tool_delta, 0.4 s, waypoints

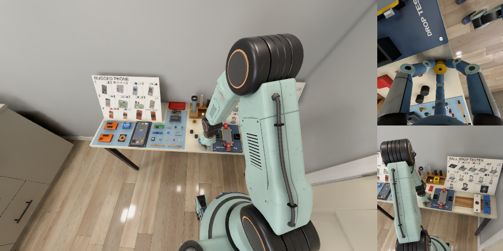R 108 729 327, 0 100 0, -80 0 -60, 25, tips 0 -20 147, 18 11 147, -18 10 147. Base. Camera 744, 0 84 55, 100 0 0

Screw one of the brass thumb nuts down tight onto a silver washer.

R500500500500500500482t500516492i481488489m520489488 B500500500
